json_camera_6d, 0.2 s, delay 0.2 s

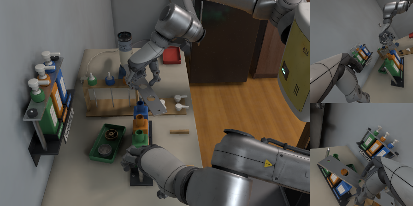R -35 -53 1010, 1 76 65, -92 26 -29, 22, tips 15 25 123, 17 77 124, 7 49 68, -11 47 60. L -12 161 689, -29 49 82, 66 72 -20, 73, tips 11 -6 134, 25 -95 135, 6 -96 136, -11 -96 131. Base. Camera 1638, -2 -75 -66
{"right": {"position": [-0.035, -0.053, 1.010], "rotation": [0.391, 0.596, -0.701, -0.920, 0.258, -0.293], "gripper": 0.022, "thumb": [0.015, 0.025, 0.123], "index": [0.017, 0.077, 0.124], "middle": [0.007, 0.049, 0.068], "ring": [-0.011, 0.047, 0.060]}, "left": {"position": [-0.012, 0.161, 0.689], "rotation": [0.693, -0.484, 0.534, 0.660, 0.724, -0.200], "gripper": 0.073, "thumb": [0.011, -0.006, 0.134], "index": [0.025, -0.095, 0.135], "middle": [0.006, -0.096, 0.136], "ring": [-0.011, -0.096, 0.131]}, "base": [0.000, 0.000, 0.000]}

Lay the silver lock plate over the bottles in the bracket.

{"right": {"position": [-0.045, 0.005, 0.959], "rotation": [0.086, 0.653, -0.752, -0.996, 0.055, -0.067], "gripper": 0.007, "thumb": [0.017, 0.047, 0.116], "index": [0.021, 0.055, 0.115], "middle": [0.007, 0.049, 0.068], "ring": [-0.011, 0.047, 0.061]}, "left": {"position": [-0.012, 0.161, 0.689], "rotation": [0.693, -0.484, 0.534, 0.660, 0.724, -0.200], "gripper": 0.074, "thumb": [0.011, -0.005, 0.134], "index": [0.025, -0.095, 0.135], "middle": [0.006, -0.096, 0.136], "ring": [-0.011, -0.097, 0.131]}, "base": [0.000, 0.000, 0.000]}
